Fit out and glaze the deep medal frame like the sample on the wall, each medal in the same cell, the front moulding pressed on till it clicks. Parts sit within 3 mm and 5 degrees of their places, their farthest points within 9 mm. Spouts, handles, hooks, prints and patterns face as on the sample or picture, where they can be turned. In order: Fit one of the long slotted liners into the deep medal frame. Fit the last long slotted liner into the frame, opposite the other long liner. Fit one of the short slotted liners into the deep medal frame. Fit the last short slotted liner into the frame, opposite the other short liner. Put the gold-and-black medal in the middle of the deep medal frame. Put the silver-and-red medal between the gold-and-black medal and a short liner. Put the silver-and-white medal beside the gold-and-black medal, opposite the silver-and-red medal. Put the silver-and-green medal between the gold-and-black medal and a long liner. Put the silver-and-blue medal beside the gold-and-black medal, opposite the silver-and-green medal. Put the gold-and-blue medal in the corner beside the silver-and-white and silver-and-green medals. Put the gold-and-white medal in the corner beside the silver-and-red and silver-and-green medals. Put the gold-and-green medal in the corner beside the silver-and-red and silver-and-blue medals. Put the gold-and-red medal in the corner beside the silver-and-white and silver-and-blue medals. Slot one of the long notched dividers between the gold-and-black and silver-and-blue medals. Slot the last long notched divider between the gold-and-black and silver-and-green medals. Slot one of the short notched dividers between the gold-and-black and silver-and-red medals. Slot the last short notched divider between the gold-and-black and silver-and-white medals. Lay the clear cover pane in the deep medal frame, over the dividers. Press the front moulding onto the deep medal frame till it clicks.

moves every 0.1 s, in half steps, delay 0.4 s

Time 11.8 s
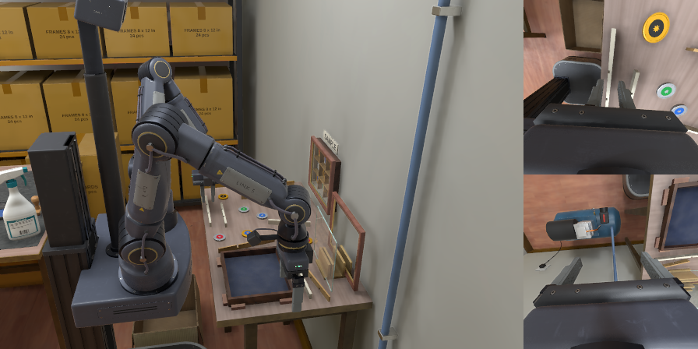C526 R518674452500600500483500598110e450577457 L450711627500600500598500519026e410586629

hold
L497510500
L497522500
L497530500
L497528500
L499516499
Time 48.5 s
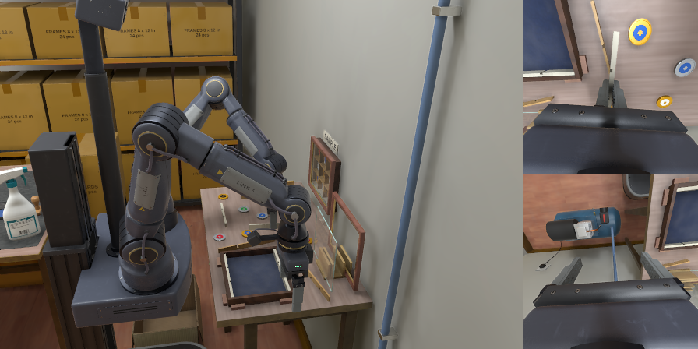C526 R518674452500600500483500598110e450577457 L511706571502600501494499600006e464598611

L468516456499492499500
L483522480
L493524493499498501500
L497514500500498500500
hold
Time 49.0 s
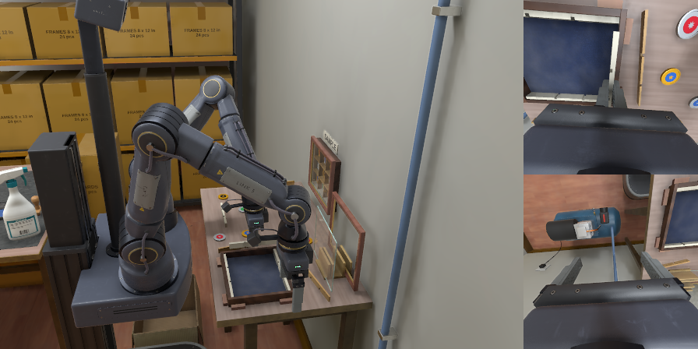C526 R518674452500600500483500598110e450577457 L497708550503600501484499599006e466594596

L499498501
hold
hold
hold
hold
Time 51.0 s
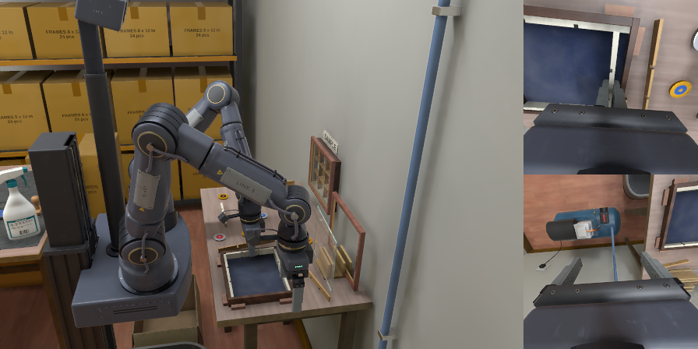C526 R518674452500600500483500598110e450577457 L494715546503600501482500598006e470596591

L499510501
L499508501
hold
hold
hold
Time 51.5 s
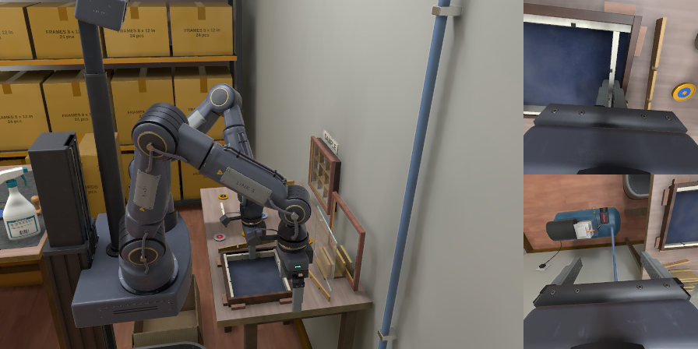C526 R518674452500600500483500598110e450577457 L495718546501600500482500598006e472599591

L499500501500500500510
L499500501500500500507
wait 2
L497496500
L497486500
L499474499
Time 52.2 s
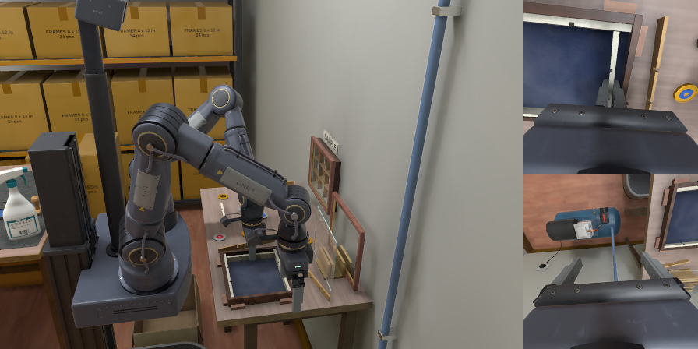C526 R518674452500600500483500598110e450577457 L495719547500600500482500598006e472600591

L499466490
L497472477
L498490469
L498512472
L497528483e521522482
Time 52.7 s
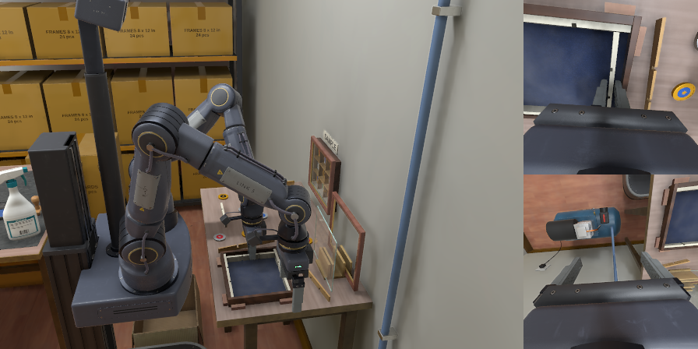C526 R518674452500600500483500598110e450577457 L495717546500600500482500598013e471598592

L499534496
L498524507
L497510514
L494502517
L495500518
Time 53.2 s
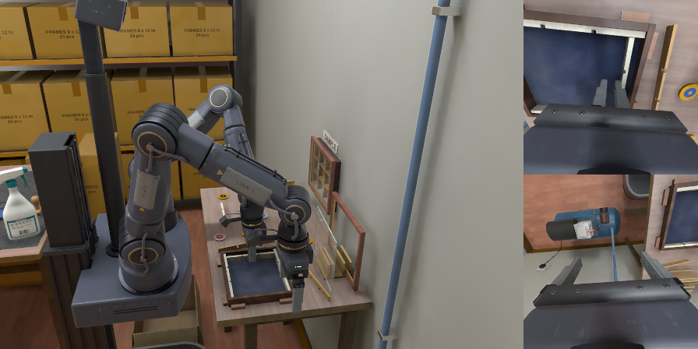C526 R518674451500600500483500598110e450577457 L495716540500600501482499598013e473599588

L495500518
L496498515
L496498510
hold
L499500499
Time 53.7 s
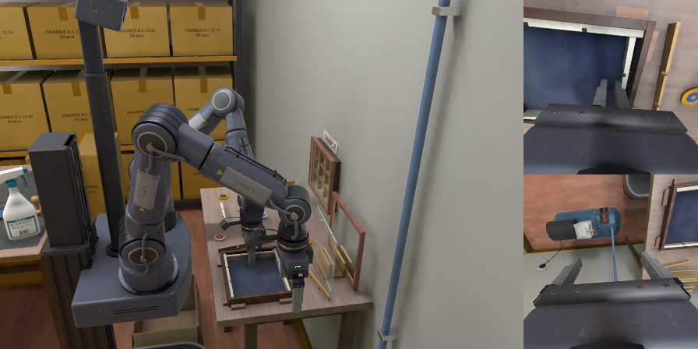C526 R518674452500600500483500598110e450577457 L494720543500600500482500598013e474601588

L500498494
hold
hold
L497500500
hold
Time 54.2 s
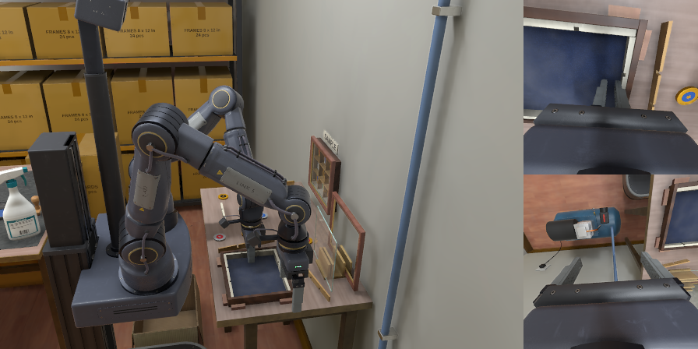C526 R518674452500600500483500598110e450577457 L494720545500600500482500598013e473600590

L497496500
L499484499
L500468494
L500450492500494500500
L499438496499486499512
L487446530499468499500
L474462570500452500500
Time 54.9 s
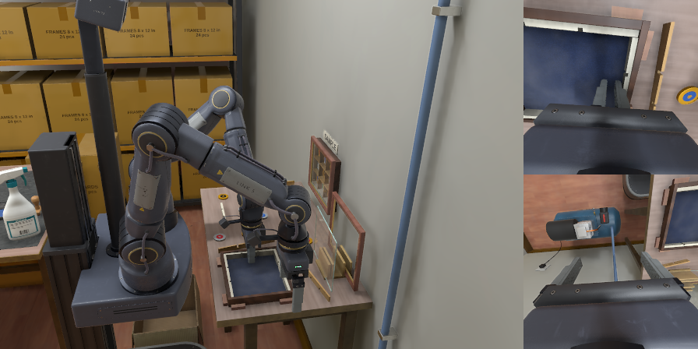C526 R518674452500600500483500598110e450577457 L494718544500600500482500598013e473600589

L462480604500440500500e437462558
L454492620500436500500e433468563
L450498632500434500500
L451500631500436500500
L451500628501436501500
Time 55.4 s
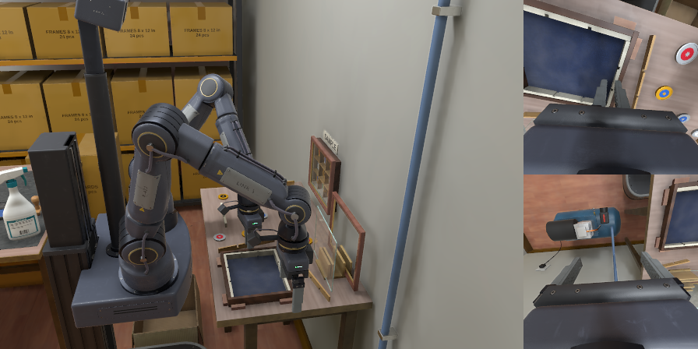C526 R518674451500600500482500598110e450577457 L492706549500600500462500592014e462591595

L451500628501436501500
L451500628500436500500
L453500629500436500500
L457502617500440500500
L462506604501444501500
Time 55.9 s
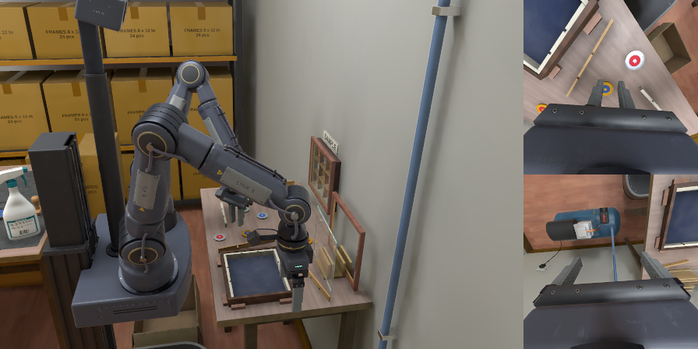C526 R518674452500600500483500598110e450577457 L481705578501600500421501562025e443583609

L472520572501454501500
L484534544501462501500
L491538520500472500500
L496534507501480499500
L497520500501490499500
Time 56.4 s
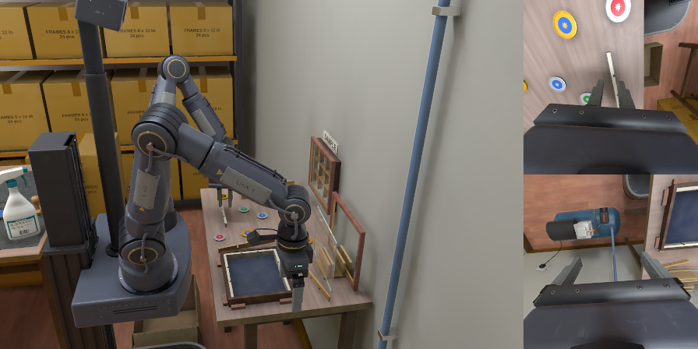C526 R518674452500600500483500598110e450577457 L468706612500600499400500505025e427580616

hold
hold
hold
hold
hold
